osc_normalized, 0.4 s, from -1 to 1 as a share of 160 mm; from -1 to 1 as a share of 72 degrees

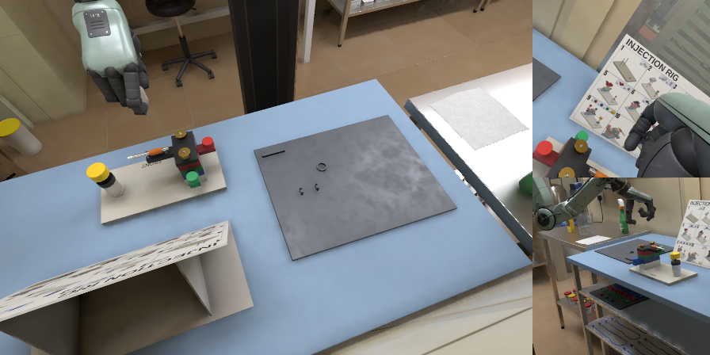R 579 -86 231, 1 0 -100, 92 40 1, 31, tips 21 22 131, 22 91 132, 8 53 89, -13 48 80. Base. Camera 936 246 600, -51 -14 -85, -20 98 -4

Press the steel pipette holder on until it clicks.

[-0.038, 0.007, 0.039, 0.000, 0.000, 0.000, 0.47, 0.000, 0.000, 0.000, 0.000, 0.000, 0.000, 0.000, 0.000, 0.000, 0.000, 0.000, 0.000, 0.000, 0.000, 0.000]
